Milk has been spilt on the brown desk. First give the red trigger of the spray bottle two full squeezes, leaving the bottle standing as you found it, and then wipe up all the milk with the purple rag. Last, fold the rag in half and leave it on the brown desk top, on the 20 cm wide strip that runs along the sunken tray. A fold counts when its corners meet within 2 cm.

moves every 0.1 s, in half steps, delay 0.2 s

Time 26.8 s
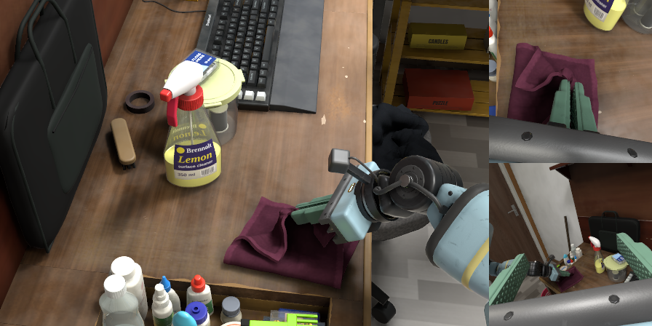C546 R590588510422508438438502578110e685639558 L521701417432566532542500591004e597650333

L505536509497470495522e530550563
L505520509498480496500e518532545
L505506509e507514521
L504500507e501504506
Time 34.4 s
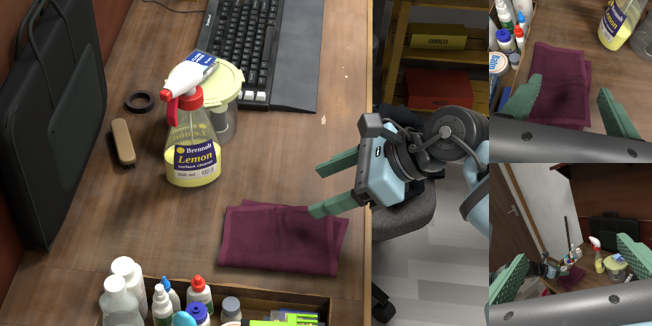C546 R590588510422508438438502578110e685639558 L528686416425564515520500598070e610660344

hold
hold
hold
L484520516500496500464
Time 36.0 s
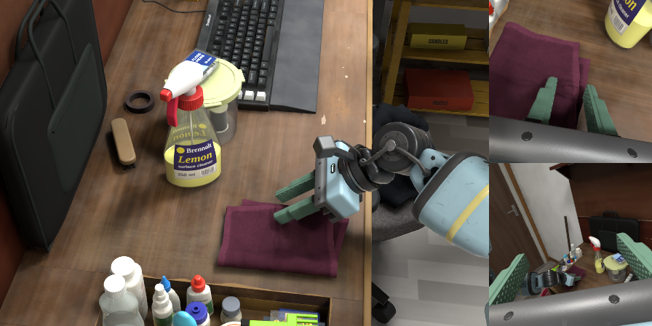C546 R590588510422508438438502578110e685639558 L514709427423564506509501600034e604671363

L500500500500500500489
hold
L500498500
L500498500
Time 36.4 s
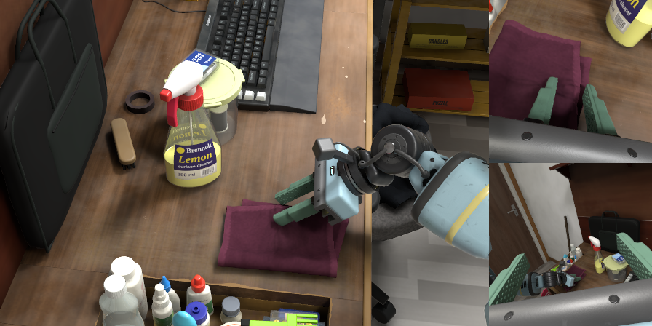C546 R590588510422508438438502578110e685639558 L514709427423564507509501600026e604671363

hold
hold
hold
hold
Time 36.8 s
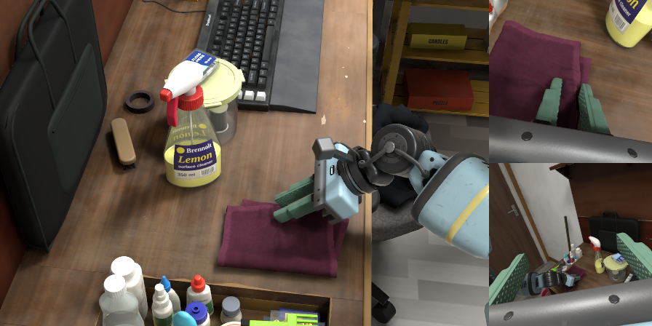C546 R590588510422508438438502578110e685639558 L514709427423564507509500600023e604671363

hold
hold
hold
hold
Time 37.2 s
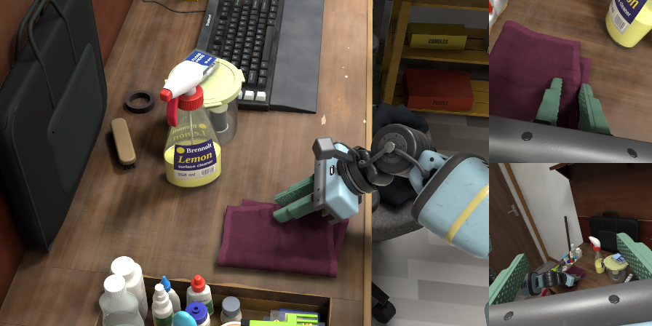C546 R590588510422508438438502578110e685639558 L514709427423564507509500600023e604671363

hold
hold
hold
hold
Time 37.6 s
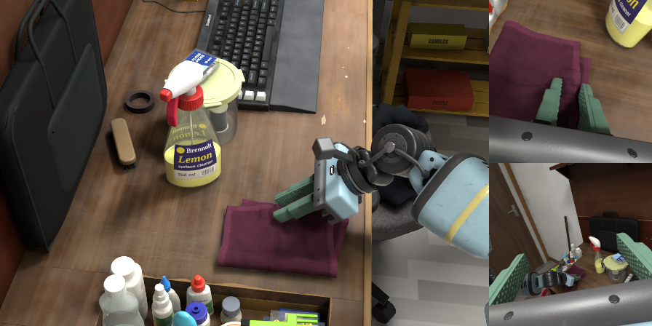C546 R590588510422508438438502578110e685639558 L514709427423564507509500600023e604671363

hold
hold
hold
hold
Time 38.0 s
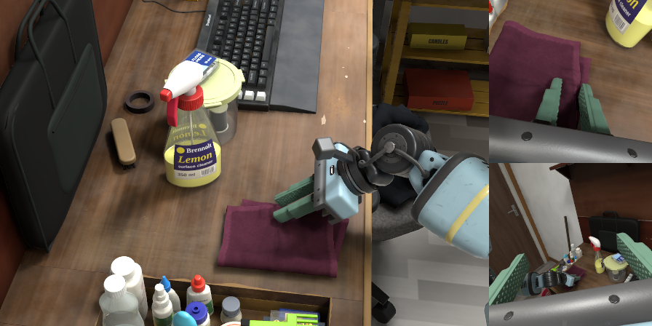C546 R590588510422508438438502578110e685639558 L514709427423564507509500600023e604671363

hold
hold
hold
hold
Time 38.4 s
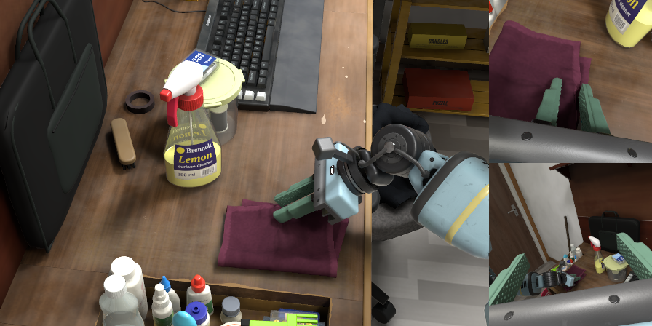C546 R590588510422508438438502578110e685639558 L514709427423564507509500600023e604671363

hold
hold
hold
hold
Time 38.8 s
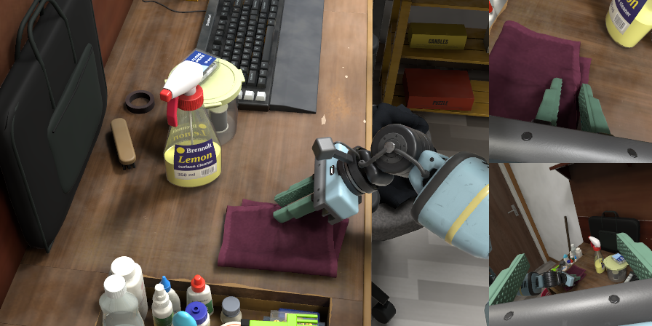C546 R590588510422508438438502578110e685639558 L514709427423564507509500600023e604671363

hold
hold
hold
hold
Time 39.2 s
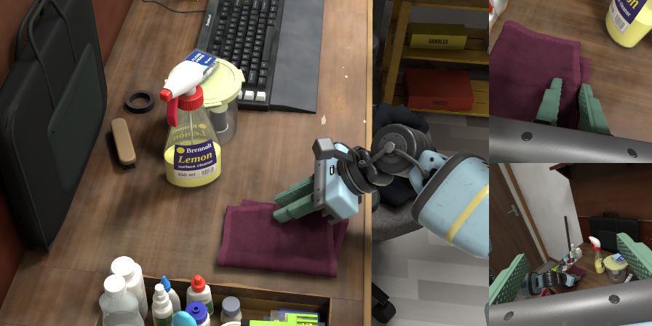C546 R590588510422508438438502578110e685639558 L514709427423564507509500600023e604671363

hold
hold
hold
hold
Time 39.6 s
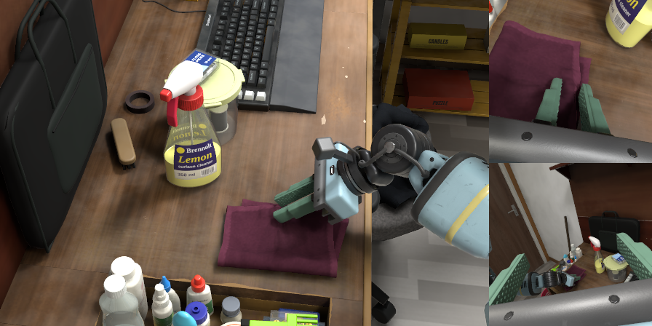C546 R590588510422508438438502578110e685639558 L514709427423564507509500600023e604671363

hold
hold
hold
hold
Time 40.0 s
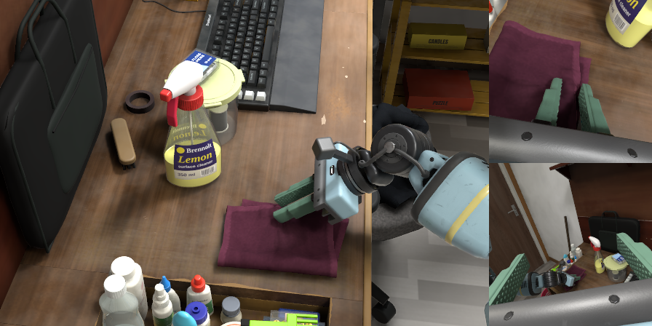C546 R590588510422508438438502578110e685639558 L514709427423564507509500600023e604671363

hold
hold
hold
hold
